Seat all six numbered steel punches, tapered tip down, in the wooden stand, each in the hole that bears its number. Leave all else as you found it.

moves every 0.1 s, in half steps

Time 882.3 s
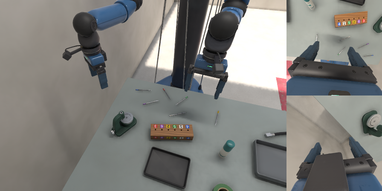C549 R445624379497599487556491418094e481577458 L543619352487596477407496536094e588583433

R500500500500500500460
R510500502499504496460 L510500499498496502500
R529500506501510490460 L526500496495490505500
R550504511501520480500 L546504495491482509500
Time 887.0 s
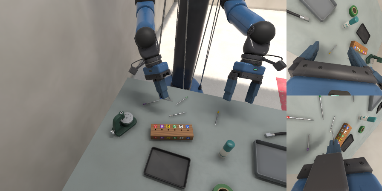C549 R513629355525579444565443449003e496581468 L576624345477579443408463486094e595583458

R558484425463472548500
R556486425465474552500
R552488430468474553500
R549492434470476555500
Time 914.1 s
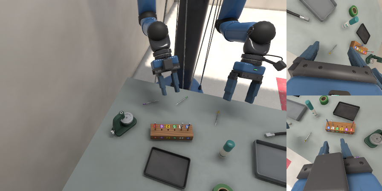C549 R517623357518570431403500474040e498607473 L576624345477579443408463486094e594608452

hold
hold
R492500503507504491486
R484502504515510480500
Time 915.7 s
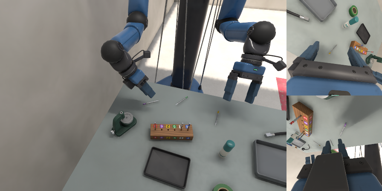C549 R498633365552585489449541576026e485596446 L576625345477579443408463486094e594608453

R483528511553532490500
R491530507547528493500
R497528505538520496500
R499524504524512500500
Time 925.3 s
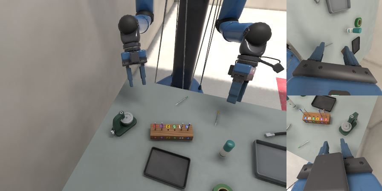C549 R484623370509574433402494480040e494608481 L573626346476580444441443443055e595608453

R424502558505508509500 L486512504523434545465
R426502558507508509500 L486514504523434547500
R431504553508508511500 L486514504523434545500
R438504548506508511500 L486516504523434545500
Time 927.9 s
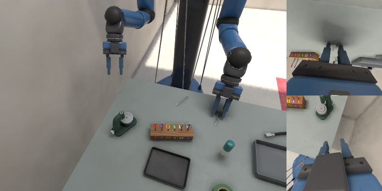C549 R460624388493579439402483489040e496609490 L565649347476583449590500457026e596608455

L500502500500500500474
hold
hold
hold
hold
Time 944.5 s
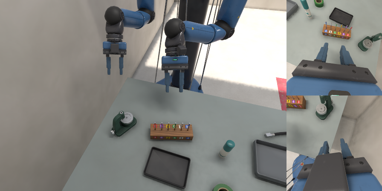C549 R460624388493579439402483489040e496609490 L521624358497571429400501506040e587608440

done
